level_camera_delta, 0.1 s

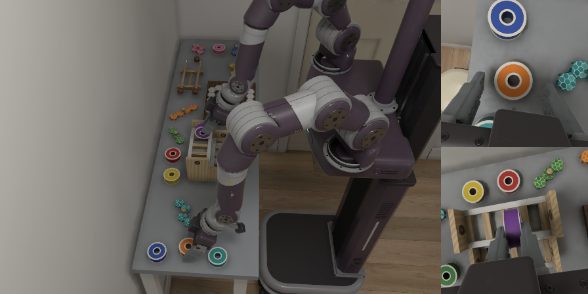R -47 951 928, -47 88 3, 6 0 100, 20. L -86 1063 572, -46 89 5, 10 0 99, 78. Base. Camera 1106, 0 75 66, 100 0 0

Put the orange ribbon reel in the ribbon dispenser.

R490521500500500500480 L489519500500499500500 B500500500
